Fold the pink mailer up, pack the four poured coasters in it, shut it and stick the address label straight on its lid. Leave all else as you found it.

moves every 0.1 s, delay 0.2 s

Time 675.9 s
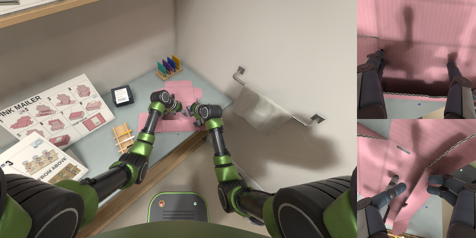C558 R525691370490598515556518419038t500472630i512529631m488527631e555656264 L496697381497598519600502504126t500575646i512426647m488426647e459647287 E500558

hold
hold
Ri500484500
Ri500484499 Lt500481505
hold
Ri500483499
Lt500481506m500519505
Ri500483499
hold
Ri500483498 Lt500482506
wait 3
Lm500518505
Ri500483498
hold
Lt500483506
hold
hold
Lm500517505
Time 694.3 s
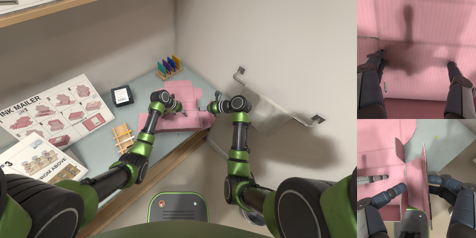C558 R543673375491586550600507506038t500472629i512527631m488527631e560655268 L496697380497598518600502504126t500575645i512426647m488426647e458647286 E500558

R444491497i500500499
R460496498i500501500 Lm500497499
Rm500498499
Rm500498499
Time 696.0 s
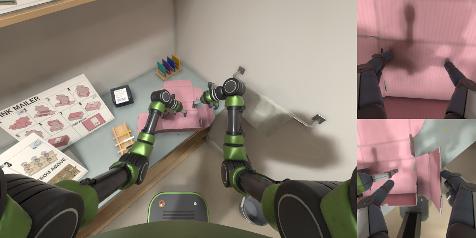C558 R542663375493596528600505506112t500437646i512564647m488570647e560649283 L496691378494598517600505503102t500557645i512448647m488427647e459647285 E500558

R440487504508502492500t500499500 L490441481499500492500t500486500i500509500m500514503
R432504504508502493500 L481454465499500483500t500497500i500503500m500503500
R433517504508502494500i500499500 L473467451498500475500t500496500m500509499
R447534502507502495500 L468477439497500469500m500507498
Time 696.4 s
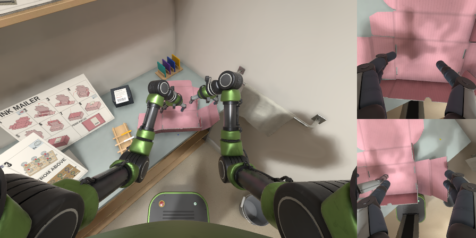C558 R531657377501594534600497504113t500435645i512565646m488564647e553648284 L495675375498598517600502503087t500547646i512453647m488433648e457648285 E500558

R465549500 L466482433497500466500m500509499
R482561499 L465485431497500464500m500510500
R493568499 L466487431497500464500m500511500
R499570499 L469496437498500467500m500511500
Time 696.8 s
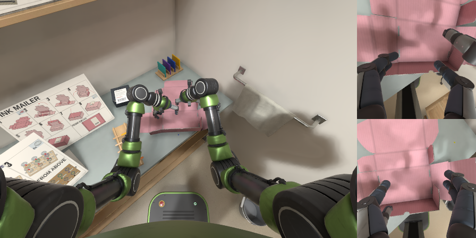C558 R515668378507591540600491502112t500435645i512564646m488564647e549650279 L486667358529595515595470503080t500546646i512456647m488442647e449655267 E500558

R500567499 L474507445498500471500t500493499i500506499m500503500
R501549498 L482525463499500479500t500480497i500515498m500511500
R501528498 L490541480t500498500i500501500m500502500
L496552493t500506501i500495501m500503500
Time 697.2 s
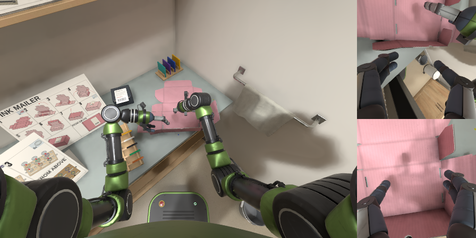C558 R514689379507591540600491502112t500435645i512564646m488564647e550652274 L477666339559580513580440504071t500543645i512458646m488452647e447657248 E500558

R501504499 L499553498i500491501
L500540499
L500523499
hold
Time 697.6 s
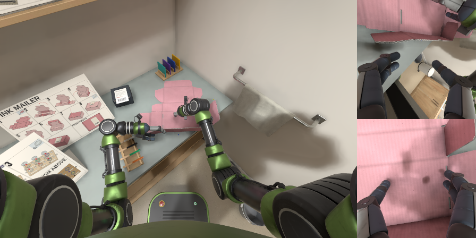C558 R514694378507591541600491502112t500435645i512564646m488564647e551653274 L476681336565575513575434504071t500544646i512457647m488456647e448657245 E500558

hold
hold
hold
hold
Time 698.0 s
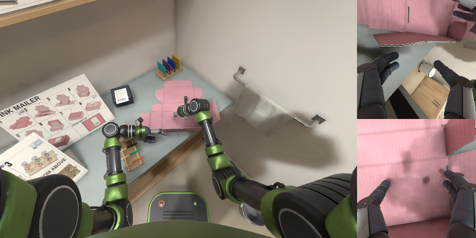C558 R514694378507591541600491502112t500435645i512564646m488564647e551653273 L476685336565575513575434504072t500545646i512456647m488456647e448657245 E500558

hold
hold
R500498499
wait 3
R500505499 L500502502
R500511498 L499504505
R500516498 L499506508500501500500
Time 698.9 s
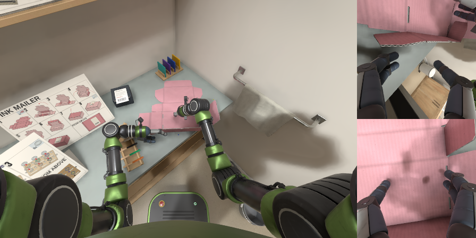C558 R514694379507591541600491502112t500435645i512564646m488564647e551653274 L476685336565575513575434504072t500545646i512456647m488456647e448657245 E500558

R500517498 L498507509
R500517498 L495504516
L491500524
L489497531
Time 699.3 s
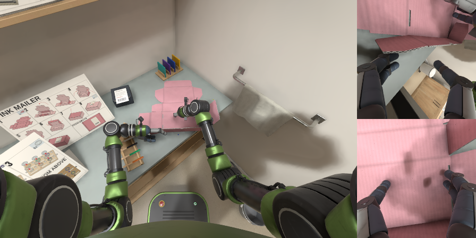C558 R513696380504591542600494502111t500435645i512564646m488564647e551653274 L475687340565575512575434504072t500545646i512456647m488456647e447657249 E500558

L489497534
Rt500499501 L494497537
L501497538
L511496538
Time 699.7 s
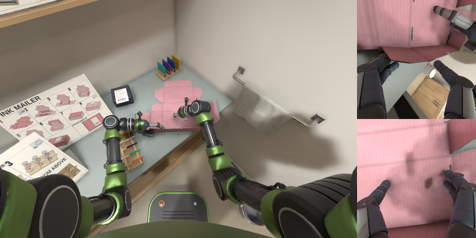C558 R513696380503591542600496502111t500436645i512564646m488565646e551653274 L472686350565575512575434504072t500545646i512456647m488456647e444656259 E500558

L519496536
Rt500498500m500499500 L527497531
L532498524
Rt500497500 L533498515
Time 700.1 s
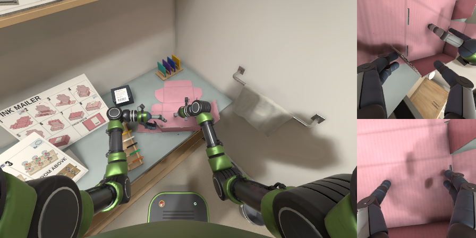C558 R513696380502591542600496502111t500436646i512564646m488565646e551653274 L476685361565575512575434504073t500545646i512455647m488456647e443654269 E500558

Rm500498501 L531498507i500501500
L528499500
L526500495
Rt500497500m500498501 L524501492m500502500
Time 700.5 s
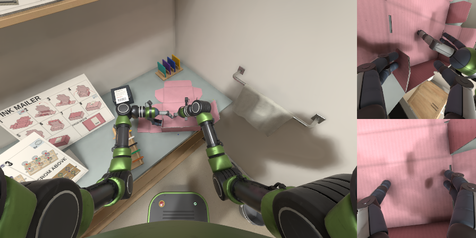C558 R513696380503591542600496502111t500436646i512564646m488565646e551653274 L487684364565575512576435504074t500545646i512456647m488454647e445654271 E500558

L521501490m500503500
L518502489
L514502490m500503500
L509501493m500503500
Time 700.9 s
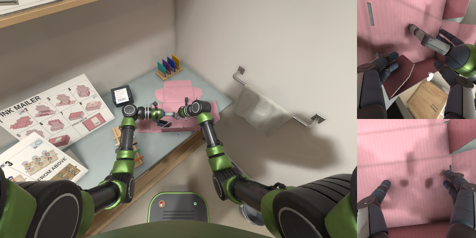C558 R513696380503591542600496502112t500435646i512564646m488564647e551653274 L493684361564575512576435504073t500545646i512456647m488454647e447655268 E500558

Rt500497499
hold
Rt500496499
L500500500
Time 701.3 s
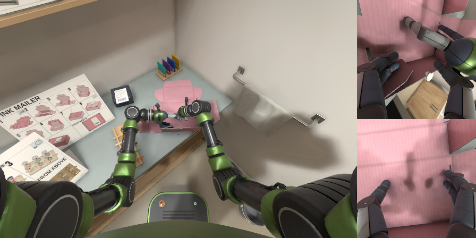C558 R513696380503591542600496502112t500435645i512564646m488564647e551653274 L496685360565575512576435504072t500545646i512456647m488456647e447655266 E500558

hold
Rm500498501 Lm500502499
hold
Rt500496500
hold
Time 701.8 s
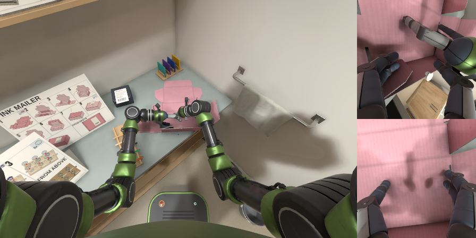C558 R513696380503591542600496502112t500435645i512564646m488564647e551653274 L496685359565575512575434504072t500545646i512456647m488457646e447655266 E500558

Rm500498500
Lm500500501
hold
Lm500499501
hold
hold
L499501501
Rt500496499 L499502502m500499500
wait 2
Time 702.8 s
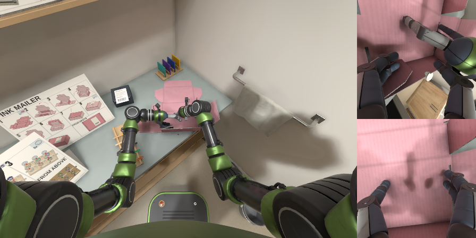C558 R513696380503591542600496502112t500435646i512564646m488564646e551653274 L496685360565575512575435504072t500545646i512456647m488456647e447655266 E500558

hold
Rm500499501 Lm500499500
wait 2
L487491508t500493490i500508489m500508489
L475481515t500489485i500512485m500512484
L466469515t500488485i500511485m500511485
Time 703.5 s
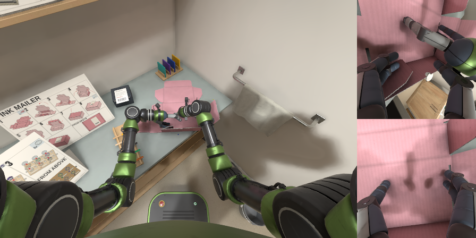C558 R513696380503591542600496502112t500435646i512564646m488564647e551653274 L495685360565575512575434504072t500545646i512456646m488456647e447655267 E500558

L465463509500499501500t500489491i500510492m500510492
L475462495501499506500t500498499i500501499m500501499
L487468481503498513500t500490495i500507497m500507497
L502485468504497521500t500497499i500503499m500502499
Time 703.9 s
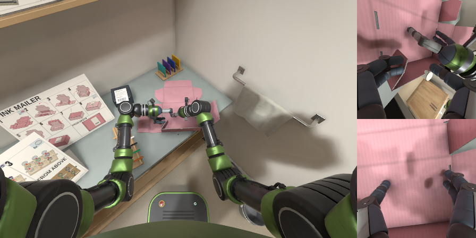C558 R513696379503591542600496502112t500435646i512564646m488564647e551653274 L486676363564575513576435504043t500531630i512470631m488470631e445654270 E500558

L513501459506496527500t500491495i500507497m500507497
L520513454507496531500t500501501i500500501m500500501
L521520453508496532500t500502501
Rm500499500 L518530460507496527500
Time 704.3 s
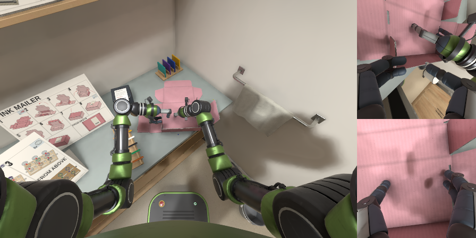C558 R513696380503591542600496502112t500435645i512564646m488564647e551653274 L486671354546587518588453504032t500524628i512475629m488475629e448656259 E500558

L512539471505497520500
L506541489503498512500
L502537505
L500525518
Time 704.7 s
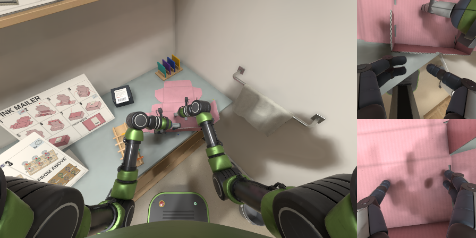C558 R513696380503591542600496502112t500435645i512564646m488564647e551653274 L491681342519595526598479505037t500527629i512474631m488474631e447657246 E500558

L499514525
L498505521
hold
hold
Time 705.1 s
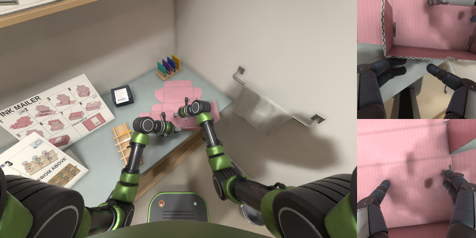C558 R513696380503591542600496502112t500435645i512564646m488564647e551653274 L491689347515595527598483506037t500528629i512474631m488474631e448657250 E500558

hold
hold
L500491493
Rm500500501 L500479487
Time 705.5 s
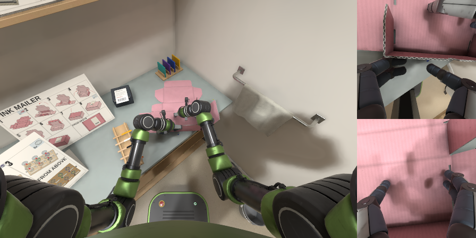C558 R513696380503591542600496502112t500435645i512564646m488564646e551653274 L491689349515595527598483506037t500528629i512474631m488474631e448657251 E500558

L495467493
L487461509500500501500
L475469531500500502500
L465481549499500503500
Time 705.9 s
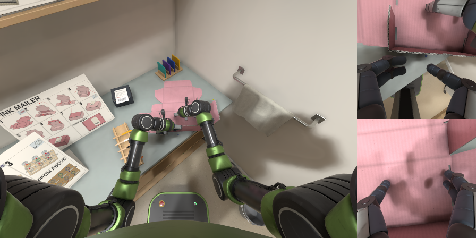C558 R513696380503591542600496502112t500435645i512564646m488564647e551653274 L490680347515595527598483506037t500528629i512474631m488474631e448657251 E500558

Rm500500499 L457492560499500503500
L454497565499500503500
L452499566500500503500
L453501566500500503500
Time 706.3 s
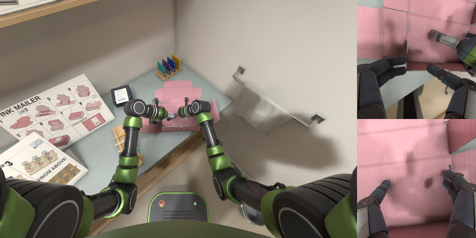C558 R513696380503591542600496502112t500435645i512564646m488564646e551653274 L479676363513596527599485506037t500528629i512474631m488474631e449655267 E500558

L458508564500500503500
L465518561500500503500
L475530554
Rm500500501 L484540547
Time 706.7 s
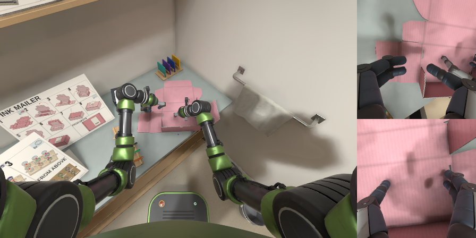C558 R513696379503591542600496502112t500435645i512564646m488564646e551653274 L466678383510596526599488505037t500528629i512474631m488474631e446649284 E500558

L491546542
L495549537
L499544527
L501537515
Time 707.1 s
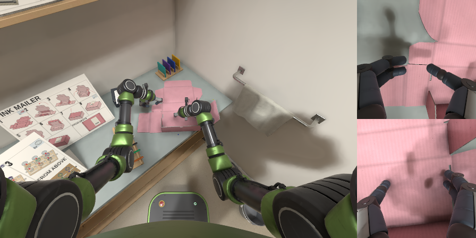C558 R513696379503591542600496502112t500435645i512564646m488564647e551653274 L461692398509596526599489505037t500528629i512474631m488474631e444643296 E500558

L504525506
L505514501
L506506500
L506503500
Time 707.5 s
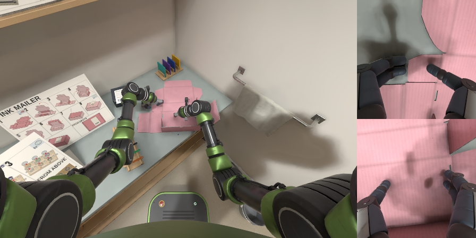C558 R513696379503591542600496502112t500435645i512564646m488564647e551653274 L462700401509596526599489505037t500528629i512474631m488474630e444640300 E500558

L505503500
L504503500
hold
hold
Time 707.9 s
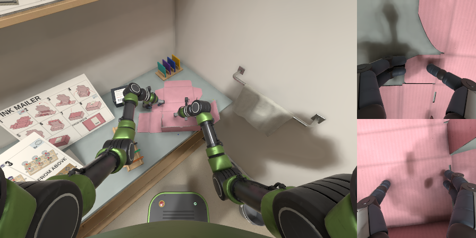C558 R514696380503591542600496502112t500435646i512564646m488564647e551653274 L463700401508596526599490505037t500528629i512474631m488472630e445640300 E500558

L502503500m500502501
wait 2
L502502500m500503501
L503500500
L503497500m500504501
L503494500
Rt500495499 L503489500m500506500
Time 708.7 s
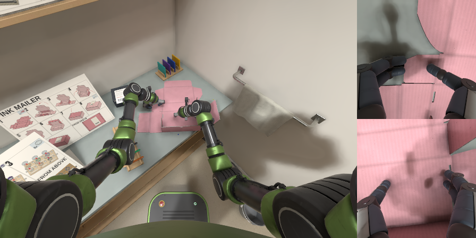C558 R514696380503591542600496502112t500435646i512564646m488564647e551653274 L464699401508596526599490505038t500528629i512474631m488471631e445640300 E500558

L504484501
L507479501m500507498
L512477501m500508498
L518476501m500509497
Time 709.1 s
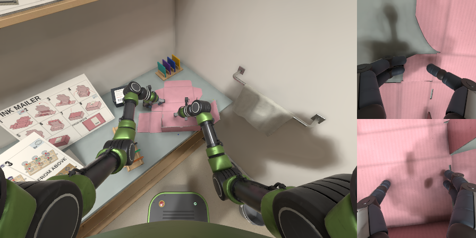C558 R514696379503591542600496502112t500435646i512564646m488564647e551653274 L464696401509596526599490506039t500528629i512474631m488470633e446641299 E500558

Rm500499500 L524477501m500510497
L530483502m500512496
L536490502m500514495
Rt500494499 L539499502m500517495
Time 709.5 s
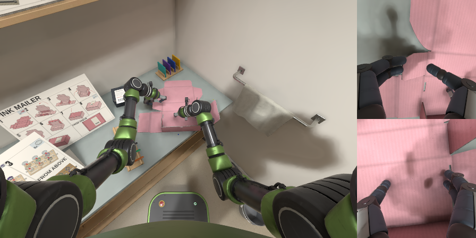C558 R514696380503591542600496502112t500435646i512564646m488565647e551653274 L469688401508596526599490506040t500528629i512474631m488467633e448640300 E500558

L540507502m500518497
L539514501m500515501
L535517500m500506503
L531513501m500498505
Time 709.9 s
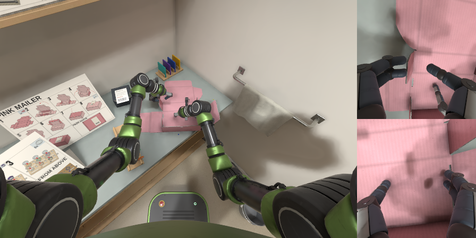C558 R514696380503591542600496502112t500435646i512564646m488564646e551653274 L479685403508596526599491505031t500528629i512474631m488485622e452639302 E500558

L528511501m500496504
L525514501m500494505
L522517501m500493503
Rt500496499 L517520501m500493502
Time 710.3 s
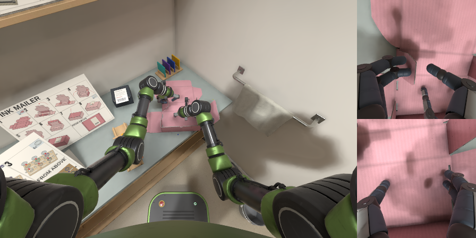C558 R513696379503591542600496502112t500434645i512564646m488563646e551653274 L489689402508596526599490505033t500528629i512474631m488482629e455639302 E500558

L513520501m500494501
L508515501m500495501
Lm500496500
hold
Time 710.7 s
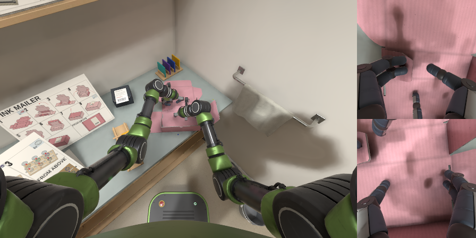C558 R513696379503591542600496502112t500434645i512564646m488564646e551653274 L495695402508596526599490506036t500528629i512474631m488475632e457638302 E500558

Rt500496500m500500501
hold
L499501500m500499500
Rt500496499
hold
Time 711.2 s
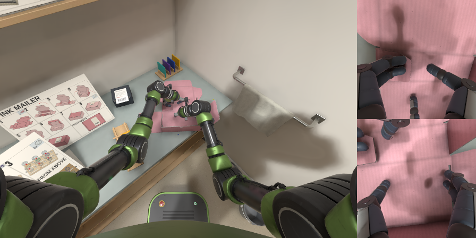C558 R513696379503591542600496502112t500435646i512564646m488564647e551653274 L495697403509596526599490505037t500528629i512474631m488473631e458638303 E500558

hold
L485494498498500503500t500495500i500505500m500505500
L472488497497500506500
L460483496496500508500i500505500m500505500
Rm500500499 L456484496496500508500t500495500i500505500m500505500
L457487496496500506500t500495500i500505500m500505500
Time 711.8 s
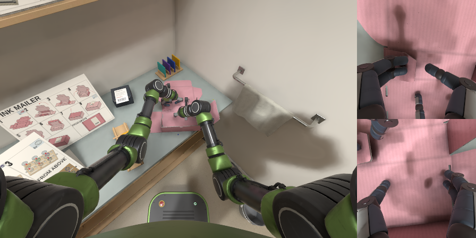C558 R513696379503591542600496502112t500435645i512564646m488564647e551653274 L489694402504597524600494505029t500523629i512478631m488477631e456638302 E500558

L460490497i500505500m500505500
L471494498t500495500i500505500m500505500
Lt500495500i500505500m500505500
Rm500500501 Lt500495500i500505500m500505500
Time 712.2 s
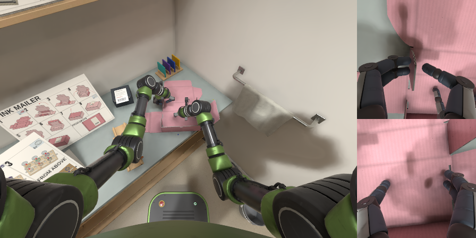C558 R513696379503591542600496502112t500434645i512564646m488564646e551653274 L477690400499598521600499506018t500518629i512483631m488482631e452639302 E500558

Rt500497499 Lt500495500i500505500m500505500
Lt500495500i500505500m500505500
Lt500495500i500505500m500505500
Lt500495500i500505500m500505500
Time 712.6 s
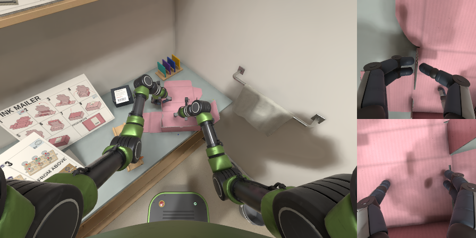C558 R513696379503591542600496502112t500435645i512564646m488564646e551653274 L475690400499598521600500506007t500512629i512489631m488488631e452639302 E500558

Rt500496500 Lt500495500i500505500m500505500
Lt500501500i500500499m500505500
L499500500t500498498i500502498m500502498
Rt500496500 L499499497502500500500t500494495i500505496m500504496
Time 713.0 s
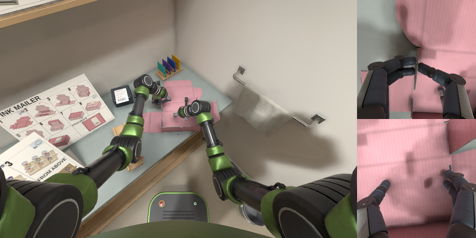C558 R513696379503591542600496502112t500435645i512564646m488564647e551653274 L475690400499598521600500506000t500509630i512492632m488492631e452639302 E500558

L499498494504500501500t500489493i500507496m500506495
L500496490507500501500i500507496
L501494486509500501500
L501495482511500500500
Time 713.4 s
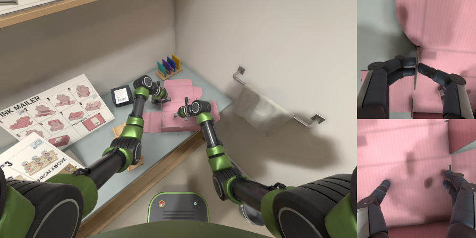C558 R513696379503591542600496502112t500435646i512564646m488564647e551653273 L475689399498597524600500506000t500508628i512493630m488492630e452641299 E500558

L501496479512500500500i500507497m500507496
L501498476513500500500
L501500474513500501500
L501502473513500501500
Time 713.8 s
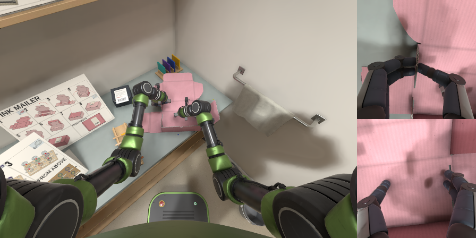C558 R513696379503591542600496502112t500435646i512564646m488564647e551653273 L476687394498593537600500506000t500508628i512493629m488492630e451647288 E500558

L501505473513500501500
L501508473513501501500
L501511474514501501500
L502513476513501500500
